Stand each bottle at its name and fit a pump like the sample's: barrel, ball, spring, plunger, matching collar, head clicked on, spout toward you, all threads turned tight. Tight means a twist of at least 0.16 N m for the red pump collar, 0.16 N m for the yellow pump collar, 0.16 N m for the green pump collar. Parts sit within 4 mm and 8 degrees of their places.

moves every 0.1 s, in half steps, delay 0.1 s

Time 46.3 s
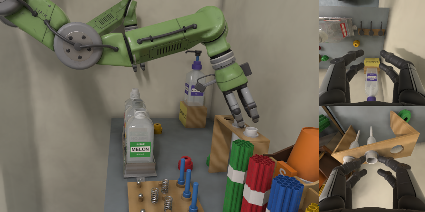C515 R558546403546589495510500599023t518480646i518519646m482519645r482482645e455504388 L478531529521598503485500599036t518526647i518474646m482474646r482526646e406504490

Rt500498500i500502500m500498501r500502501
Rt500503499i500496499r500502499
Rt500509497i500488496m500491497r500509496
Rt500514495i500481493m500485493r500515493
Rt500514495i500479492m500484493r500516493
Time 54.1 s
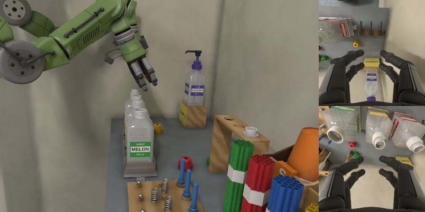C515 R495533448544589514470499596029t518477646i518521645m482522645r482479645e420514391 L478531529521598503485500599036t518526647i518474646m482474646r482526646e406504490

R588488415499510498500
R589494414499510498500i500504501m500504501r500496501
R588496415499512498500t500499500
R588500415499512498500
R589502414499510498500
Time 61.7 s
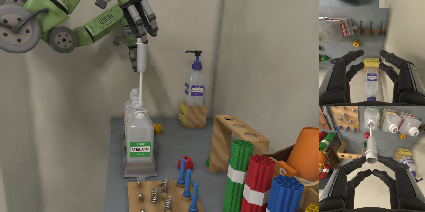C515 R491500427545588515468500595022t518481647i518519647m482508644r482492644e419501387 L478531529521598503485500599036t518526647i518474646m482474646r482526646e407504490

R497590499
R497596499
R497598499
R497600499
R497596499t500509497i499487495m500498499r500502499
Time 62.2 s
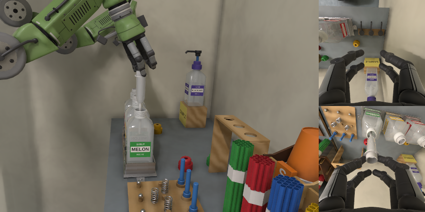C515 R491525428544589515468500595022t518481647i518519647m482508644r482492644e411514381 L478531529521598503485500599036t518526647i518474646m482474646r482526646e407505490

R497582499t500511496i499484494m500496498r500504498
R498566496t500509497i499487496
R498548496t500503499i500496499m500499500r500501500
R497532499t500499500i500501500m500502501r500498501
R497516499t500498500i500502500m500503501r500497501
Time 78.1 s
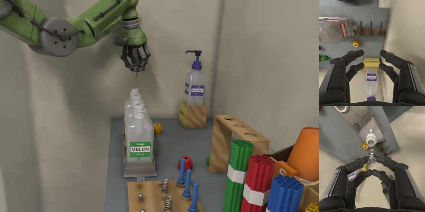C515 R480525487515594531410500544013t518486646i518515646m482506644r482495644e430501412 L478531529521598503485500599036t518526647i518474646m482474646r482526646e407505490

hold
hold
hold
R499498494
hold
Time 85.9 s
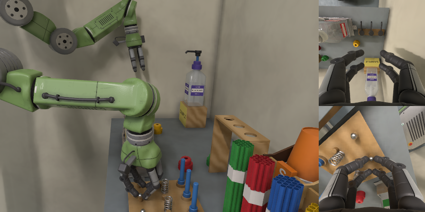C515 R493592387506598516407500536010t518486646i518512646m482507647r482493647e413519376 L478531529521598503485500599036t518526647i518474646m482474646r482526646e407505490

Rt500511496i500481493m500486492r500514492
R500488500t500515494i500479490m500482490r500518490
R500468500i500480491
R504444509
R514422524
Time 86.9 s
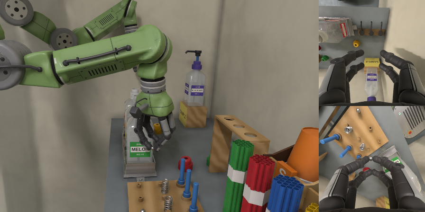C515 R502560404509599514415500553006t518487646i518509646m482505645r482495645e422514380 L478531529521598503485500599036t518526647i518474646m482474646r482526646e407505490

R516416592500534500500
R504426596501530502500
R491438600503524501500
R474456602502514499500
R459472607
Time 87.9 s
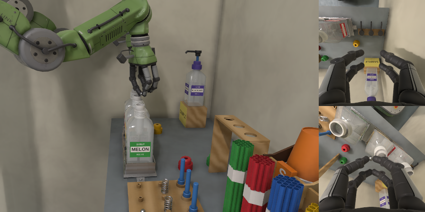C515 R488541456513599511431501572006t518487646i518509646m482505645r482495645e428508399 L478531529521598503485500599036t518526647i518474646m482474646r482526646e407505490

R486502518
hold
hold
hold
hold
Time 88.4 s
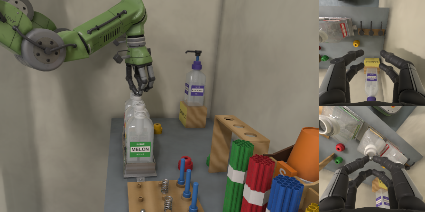C515 R486542458513598512431500572006t518487646i518509646m482505645r482495645e427508400 L478531529521598503485500599036t518526647i518474646m482474646r482526646e407505490

hold
R498500496
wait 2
R498498496
hold
Rt500510496i500485493m500488494r500513494
Rt500503499i500495498m500496498r500504498
R496498497t500499500i500501500m500501500r500499500
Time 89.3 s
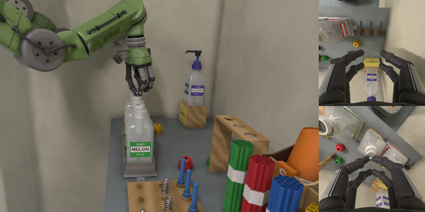C515 R486542458513598512431500572007t518487646i518509647m482506645r482495645e427508400 L478531529521598503485500599036t518526647i518474646m482474646r482526646e407505490

Rt500499500i500501500m500501500r500499500
Rt500499500i500502500m500501500r500498500
Rt500498500i500502500m500502500r500498500
R499498498t500494500i500507500m500507500r500493500
Rt500493500i500508500m500511501r500489501
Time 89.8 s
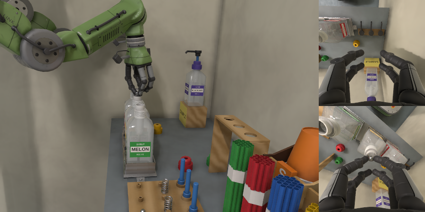C515 R486542458513598512431500572013t518484647i518513647m482508646r482492646e427508400 L478531529521598503485500599036t518526647i518474646m482474646r482526646e407505490

R499496498t500496500m500510501
R498484496t500500499r500493501
R500470491t500503500i500499500m500501500r500499500
R507464472
R516464450r500501500
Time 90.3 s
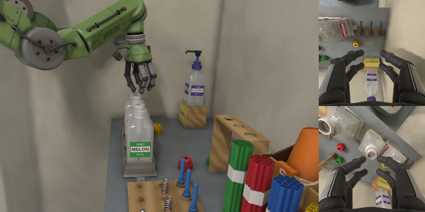C515 R486538457513598512431500572023t518481646i518519647m482519647r482481647e428506399 L478531529521598503485500599036t518526647i518474646m482474646r482526646e407505490

R525474419
R531486396
R533504384500498500500
R530522383500496500500
R524538386498496501500
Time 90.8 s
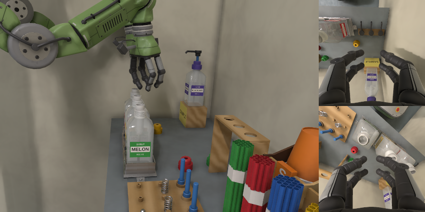C515 R494534433513598513430500571021t518481647i518518647m482518646r482482647e426507388 L478531529521598503485500599036t518526647i518474646m482474646r482526646e407505490

R520548390498496501500
R515560395
R510568397499496498500
R505572400499496498500
R502578403497496499500
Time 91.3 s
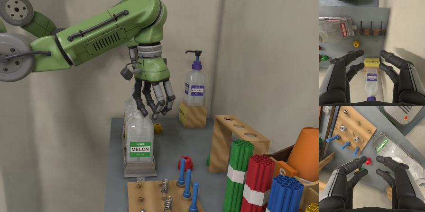C515 R499550405512598513427499568021t518482647i518518647m482518646r482482647e419513379 L478531529521598503485500599036t518526647i518474646m482474646r482526646e407505490

R499582407497496499500
R495584411
R491586413499498498500
R491584418
R491572431
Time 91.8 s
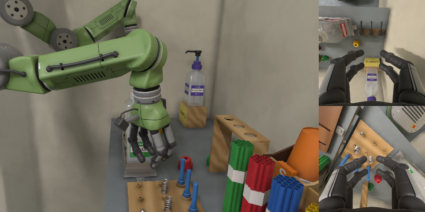C515 R498572381511598514425499566020t518482647i518518647m482518646r482482647e414518375 L478531529521598503485500599036t518526647i518474646m482474646r482526646e407505490

R492552451
R496528473
hold
hold
hold
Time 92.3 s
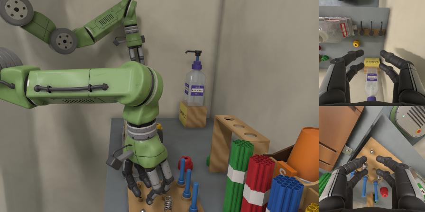C515 R497582371512598513425500566020t518482647i518518647m482518646r482482647e413519375 L478531529521598503485500599036t518526647i518474646m482474646r482526646e407505490

R498500501500498500500
R497502499
R498518501
R498536501t500503500i500497500m500498500r500503500
R498544501t500505500i500494500m500495500r500505500
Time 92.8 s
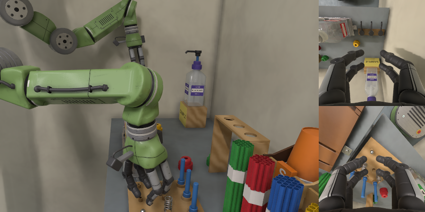C515 R497585372511598513424500566020t518482647i518518647m482518646r482482647e414519375 L478531529521598503485500599036t518526647i518474646m482474646r482526646e407505490

R498542501t500505500r500505500
R498526501t500505500i500494500m500495500r500505500
Rt500505500i500494500m500495500r500505500
Rt500501500i500499500m500495500r500505500
Rt500500499i500499499m500495500r500505500
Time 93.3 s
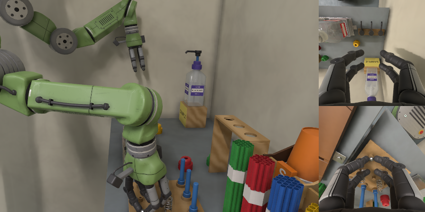C515 R497592372511598513424500566009t518487647i518512648m482511647r482489647e414520375 L478531529521598503485500599036t518526647i518474646m482474646r482526646e407505490

R497500499m500495500r500505500
Rm500495500r500505500
Rt500507498i500491497m500494497r500507497
Rt500512496i500483493m500487493r500513493
R499494498t500515494i500478490m500482490r500518489
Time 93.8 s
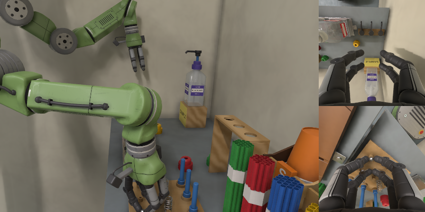C515 R497592372511598513424500566008t518487647i518511647m482506647r482494647e414520375 L478531529521598503485500599036t518526647i518474646m482474646r482526646e407505490

R498480501
R499462503t500515493r500517490
R501442520
R505426538
R507416559
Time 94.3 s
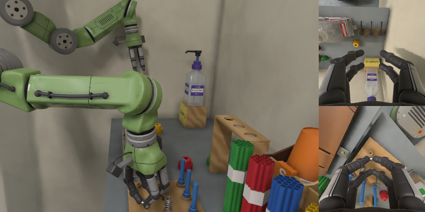C515 R497582375512598513425500566006t518488647i518510647m482506646r482495646e413519375 L478531529521598503485500599036t518526647i518474646m482474646r482526646e407505490

R508412576501504502500
R507410583501518502500
R506410586500532500500
R502412586500538500500
R496416587501538502500
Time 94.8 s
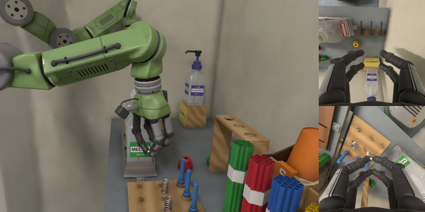C515 R499559395514599510436501577006t518488646i518510647m482506646r482495645e417515378 L478531529521598503485500599036t518526647i518474646m482474646r482526646e407505490

R487424591503528501500
R478436593503516501500
R474454588503508501500
R472472580
R472488567
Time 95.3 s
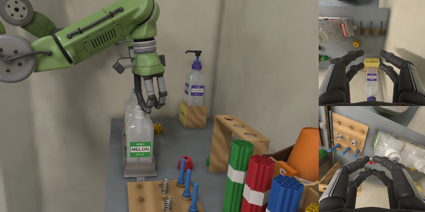C515 R495543419515598508452500588006t518488646i518510647m482506646r482495645e421511385 L478531529521598503485500599036t518526647i518474646m482474646r482526646e407505490

R477496553
R487500528
R495500509
hold
hold
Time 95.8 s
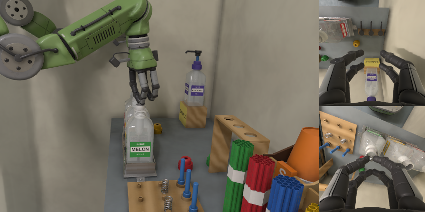C515 R491542429515599509452500587006t518488646i518510647m482506646r482495645e421511387 L478531529521598503485500599036t518526647i518474646m482474646r482526646e407505490

Rt500511495i500484493m500487493r500513493
Rt500504499i500494498m500495498r500505498
Rt500499500i500501500m500501500r500499500
Rt500499500i500501500m500501500r500499500
Rt500498500i500502500m500502500r500499500
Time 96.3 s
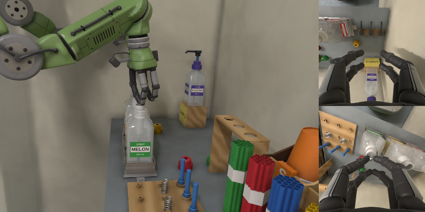C515 R491542429515598509451499587010t518487647i518512647m482507646r482493646e421511387 L478531529521598503485500599036t518526647i518474646m482474646r482526646e407505490

Rt500498500m500502500r500498500
Rt500495500i500505500m500507500r500493500
Rt500493499i500507499m500511500r500488500
Rt500496499
Rt500499500
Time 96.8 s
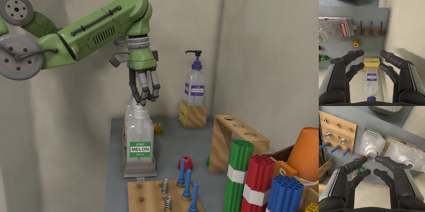C515 R491542429515598509451499587022t518480647i518518647m482515646r482485646e421511387 L478531529521598503485500599036t518526647i518474646m482474646r482526646e407505490

hold
hold
hold
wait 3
R499496498
R499484498
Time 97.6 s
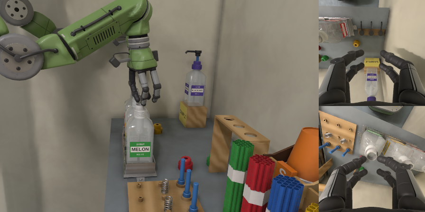C515 R491542429515599509451499587024t518480647i518520646m482519646r482481646e421511387 L478531529521598503485500599036t518526647i518474646m482474646r482526646e407505490

R500472496t500498500i500502501m500503501r500497501
R508470485
R521480470i500502500m500502500r500498500
R532504451
R539530439
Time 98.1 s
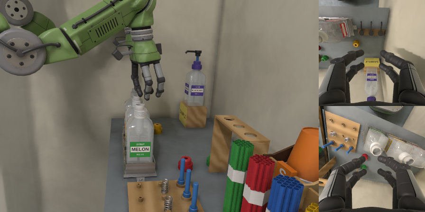C515 R495537423515598509451499587028t518478647i518522647m482522647r482478647e424509386 L478531529521598503485500599036t518526647i518474646m482474646r482526646e407505490

R541558429500508496500
R537578426503518492500
R532590429505526487500
R528596431505532482500
R527598436504536480500
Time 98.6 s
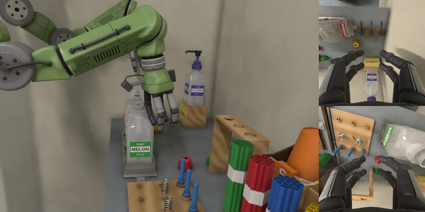C515 R506558405523597508467500594028t518478647i518522646m482522646r482478646e419517380 L478531529521598503485500599036t518526647i518474646m482474646r482526646e407505490

R523596442505534482500
R519580453503522488500
R515560466501512493500
R506532481500506496500
R501510493
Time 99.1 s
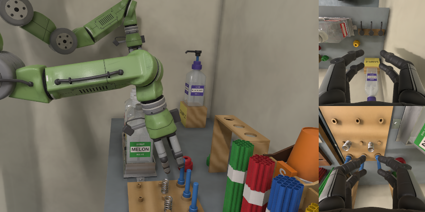C515 R511577394533594505484500599028t518478647i518522646m482522646r482478646e414521378 L478531529521598503485500599036t518526647i518474646m482474646r482526646e407505490

hold
hold
hold
hold
R499500503
hold
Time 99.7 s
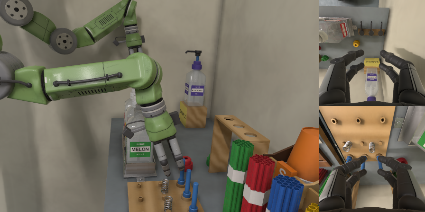C515 R511577394534594505484500599028t518478647i518522646m482522646r482478646e414521378 L478531529521598503485500599036t518526647i518474646m482474646r482526646e407505490

hold
hold
R498518501
R498540501t500503500i500498500m500498500r500502500
R499552498t500509500i500492500m500492500r500508500
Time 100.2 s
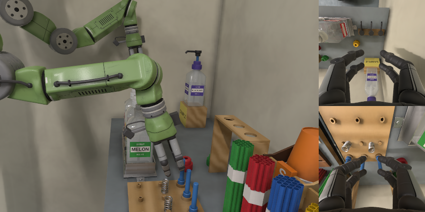C515 R511580394533594505484500599028t518478647i518522646m482522646r482478646e414521378 L478531529521598503485500599036t518526647i518474646m482474646r482526646e407505490

R499548498t500501500i500497500m500497500r500503500
R497528499t500505498i500493498m500493498r500507498
R497508499t500510496i500486495m500486495r500514495
R497500499t500516494i500480492m500480492r500520492
Rt500513495
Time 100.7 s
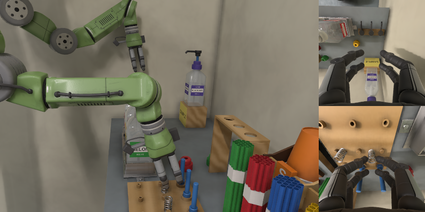C515 R511588394533594505484500599014t518485646i518516646m482509644r482491644e414522378 L478531529521598503485500599036t518526647i518474646m482474646r482526646e407505490

Rt500513495i500481492
Rm500491496r500509496
R499496498
R497478499
R498456501
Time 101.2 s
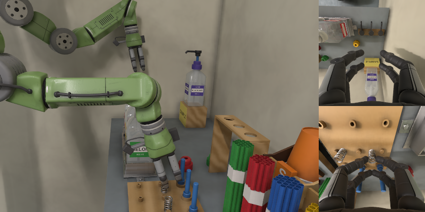C515 R511587394533594505484500599013t518486646i518515645m482506642r482494642e414522378 L478531529521598503485500599036t518526647i518474646m482474646r482526646e407505490

R499432503500498500500
R499414507
R496402515500496500500
R496396524500494500500
R494400538500494500500
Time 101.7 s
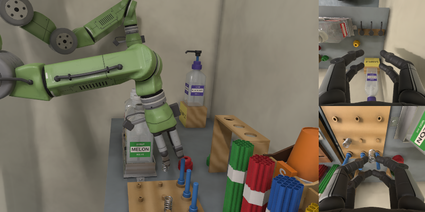C515 R511566397534594506482500598013t518486646i518515645m482506642r482494643e415520378 L478531529521598503485500599036t518526647i518474646m482474646r482526646e407505490

R490408554500494500500
R484420572501492502500
R479430588501492502500
R469440604500492500500
R459446611500490500500
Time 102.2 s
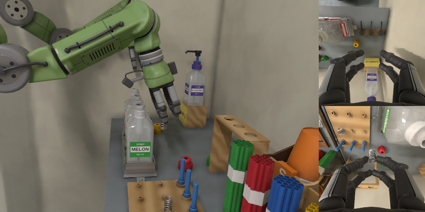C515 R507545415534594508476500597013t518486646i518515645m482506642r482494643e421516384 L478531529521598503485500599036t518526647i518474646m482474646r482526646e407505490

R451450613501490502500
R443450612501492502500
R441446607500492500500
R440444600502492499500
R450454584
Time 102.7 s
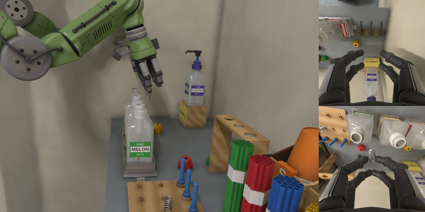C515 R493531445533594510469501595013t518486646i518515645m482506642r482494643e423510395 L478531529521598503485500599036t518526647i518474646m482474646r482526646e407505490

R463466565501498502500
R481480534
R494492510
hold
hold
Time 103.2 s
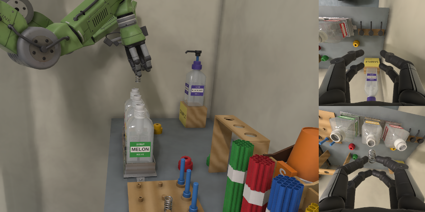C515 R487525457533594511467501594013t518486646i518515645m482506642r482494643e424507400 L478531529521598503485500599036t518526647i518474646m482474646r482526646e407505490

hold
hold
R498500496
R497500495
hold
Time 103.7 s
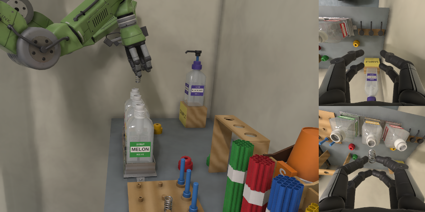C515 R487525456532594511467500594013t518486646i518515645m482506642r482494643e424508400 L478531529521598503485500599036t518526647i518474646m482474646r482526646e407505490

hold
hold
R504518500496500515500
R510540502491500527500
R507548501493500521500
R502544499
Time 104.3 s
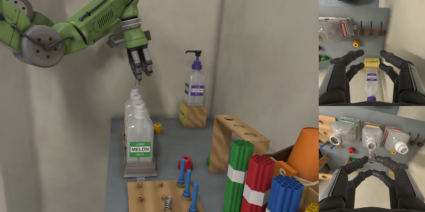C515 R488531456521598507467501594013t518486646i518515645m482506642r482494643e428506402 L478531529521598503485500599036t518526647i518474646m482474646r482526646e407505490

R498532496
R496518497
R496512497
R498512496501500497500
R498512496503500492500
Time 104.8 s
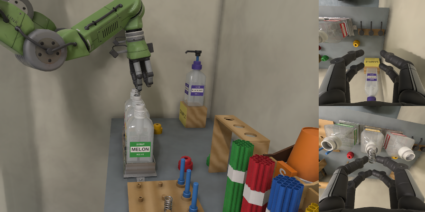C515 R488538457520598507467500594013t518486646i518515645m482506642r482494643e427509401 L478531529521598503485500599036t518526647i518474646m482474646r482526646e407505490

R496512495505500488500
R492510497505500487500
R491506495505500487500
R494502496
hold
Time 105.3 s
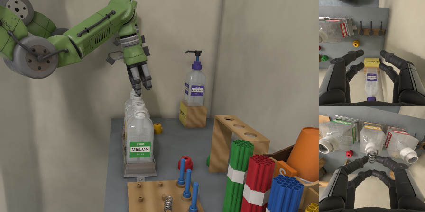C515 R487541456529595510467500594013t518486646i518515645m482506642r482494643e422513397 L478531529521598503485500599036t518526647i518474646m482474646r482526646e407505490

hold
hold
R499498498t500507497i500490497m500495498r500505498
Rt500501500i500499500m500499500r500501500
R496496497t500499500i500501500m500501500r500499500
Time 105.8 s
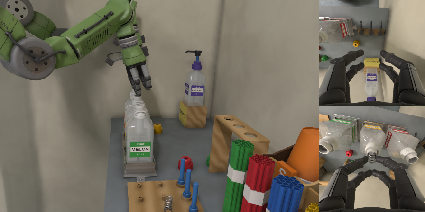C515 R487541456530595510467500594014t518486646i518516646m482506643r482494643e422513397 L478531529521598503485500599036t518526647i518474646m482474646r482526646e407505490

Rt500498500i500501500m500502500r500498500
Rt500498500i500501500m500502500r500498500
Rt500497500i500502500m500503500r500497500
Rt500494500i500506500m500510502r500490502
R499496498m500511502r500489502
